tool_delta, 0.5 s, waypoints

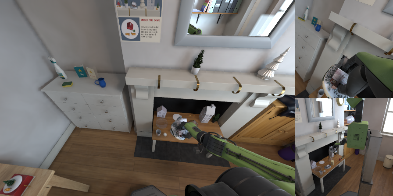R 224 624 317, -20 95 24, -24 -28 93, 29, tips 14 31 125, 24 75 125, 6 75 125, -11 43 55. Base. Head -14 45. Camera 1193, 0 70 71, 100 0 0

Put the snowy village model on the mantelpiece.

R522585427480489526485t505536484i498481495m500482493r500500500 B500500500 E500500
